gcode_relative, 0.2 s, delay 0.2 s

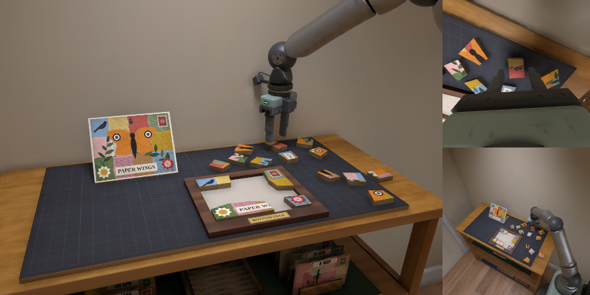R 485 -366 57, 0 0 -100, -90 -44 0, 53. Base. Camera 942 545 449, -28 -87 -40, -95 30 1

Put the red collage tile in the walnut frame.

G91 G1 X-0.1 Y-0.1 Z-3.0
